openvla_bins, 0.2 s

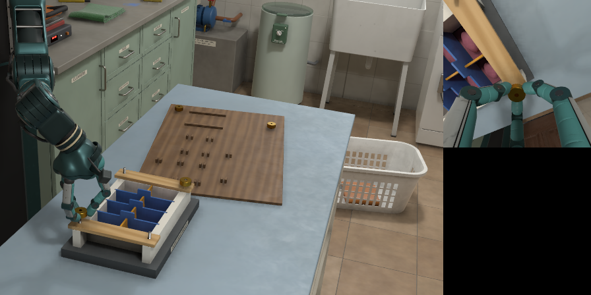R -291 131 1285, -7 90 43, -97 5 -25, 19, tips 0 -18 151, 15 9 151, -15 9 151. Base. Camera 800, 8 -90 -44

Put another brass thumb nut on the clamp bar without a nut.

127 128 128 126 160 143 8 128 128 128 128 128 128 128 128 128 128 128 128
